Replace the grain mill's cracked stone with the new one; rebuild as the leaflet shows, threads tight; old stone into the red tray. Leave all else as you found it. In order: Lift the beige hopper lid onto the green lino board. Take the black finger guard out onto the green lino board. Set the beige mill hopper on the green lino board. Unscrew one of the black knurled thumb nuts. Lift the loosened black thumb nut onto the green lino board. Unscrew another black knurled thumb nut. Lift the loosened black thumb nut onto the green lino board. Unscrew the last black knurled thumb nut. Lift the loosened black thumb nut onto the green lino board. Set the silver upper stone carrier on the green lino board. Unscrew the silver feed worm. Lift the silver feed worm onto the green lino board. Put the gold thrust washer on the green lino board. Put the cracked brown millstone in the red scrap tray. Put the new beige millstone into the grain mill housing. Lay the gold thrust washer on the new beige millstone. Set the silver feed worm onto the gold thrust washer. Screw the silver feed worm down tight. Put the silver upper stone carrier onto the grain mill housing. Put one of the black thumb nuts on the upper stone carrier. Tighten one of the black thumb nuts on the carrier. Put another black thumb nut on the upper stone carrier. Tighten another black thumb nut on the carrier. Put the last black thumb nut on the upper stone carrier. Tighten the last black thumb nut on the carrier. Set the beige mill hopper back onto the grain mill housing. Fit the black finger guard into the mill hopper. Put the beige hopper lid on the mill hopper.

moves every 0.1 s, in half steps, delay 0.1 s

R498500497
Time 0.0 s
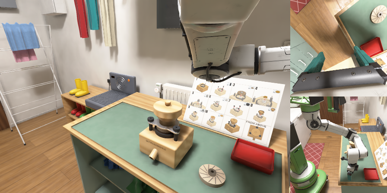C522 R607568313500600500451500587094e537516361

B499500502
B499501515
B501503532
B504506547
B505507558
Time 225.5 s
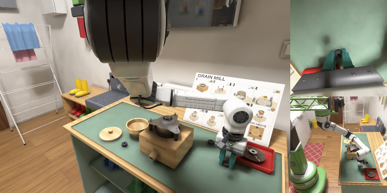C522 R574622370500600500421500562024e492549391

R455418506500460500500
R427404512501430502500e442494503
R409402516500406503500e426502495
R396404518498394501500e416480505
R390408520498392501500e412436526
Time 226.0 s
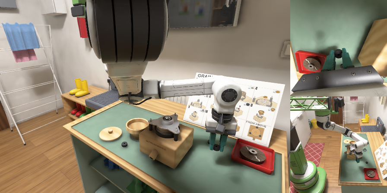C522 R558600374501600500400501509024e472547392

R384414522500390503500e406410528
R383422521498394501500e402428503
R395446517498420501500e407466480
R414472515498450501500e430490470
R449496508500476503500
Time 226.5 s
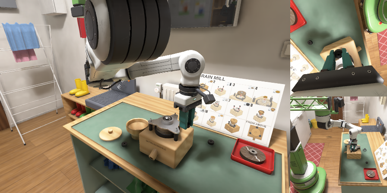C522 R530581379500600500427500432024e444532390

R480510503501492502500
R496514498
R500508497
R500504497
hold
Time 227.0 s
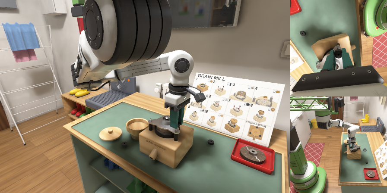C522 R526582381499600500432500427024e442532388

hold
hold
R499502498
R500506497499500498500
R500508497
R498510497
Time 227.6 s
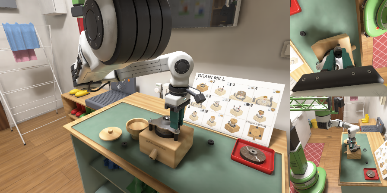C522 R526584381500600500432500427024e441533388

R498510497
R499512498
R499512498
R499512498
R499508498
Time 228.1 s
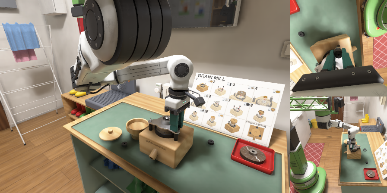C522 R526587381500600500432500427024e441535387

hold
hold
R498504497502530499500
R498504497502564499500e520472527
R498504497500594500500
R498502497500612500500
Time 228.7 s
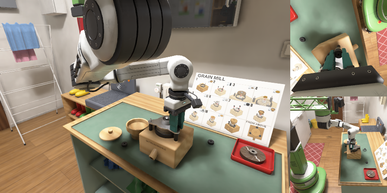C522 R526587381500600500413500450024e441529390

R498502497500620500500e528450537
R499502498500622500500
R499502498502624499500
R499502498502622499500e534458529
R499502498500618500500
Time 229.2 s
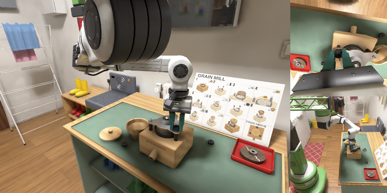C522 R526587381500600500416500554024e443514396

R499502498500616500500e529488518
R499502498502614499500
R499502498502612499500e524510509
R499502498500612500500e522514509
R499502498500612500500e519524506
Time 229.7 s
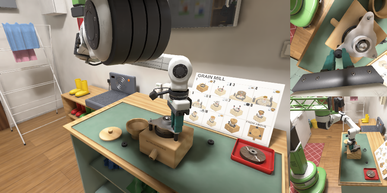C522 R526587381500600500503500600024e444510397

R499502498502610499500e520516507
R499502498502610499500e524510509
R499502498500612500500e523510510
R499502498500612500500e519516508
R500502497502610499500e520518507
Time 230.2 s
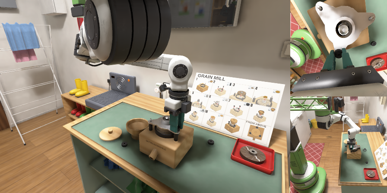C522 R526587381500600500586500550024e444510397

R500502497502610499500e523510510
R500502497500612500500e523512510
R500502497500612500500e521508512
R500502497499610498500e518516507
R500502497500602500500
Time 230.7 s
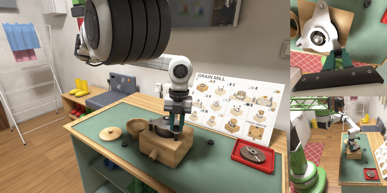C522 R526587381500600500589500454024e444510398

R500502497500588500511e523512510
R500502497499560498500
R499502498499526498500
hold
R500502497500500500500
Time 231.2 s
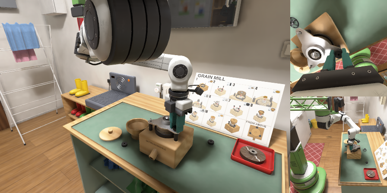C522 R526587381500600500551500414030e444509398

R499500496
hold
R498500497500480500500
R499500498500452500500
R499500498499420498500
